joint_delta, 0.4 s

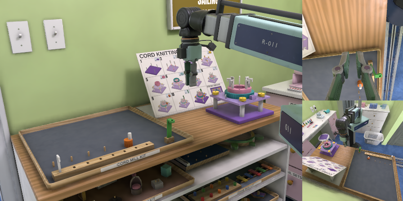R joints 54 101 35 35 0 -101 99, 357 -421 182, -1 -1 -100, -46 89 0, 13. Torso joints 614. Base. Camera 471 619 421, 3 -96 -28, -100 -2 -5

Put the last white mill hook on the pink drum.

R351481502502506517394500 B500500500
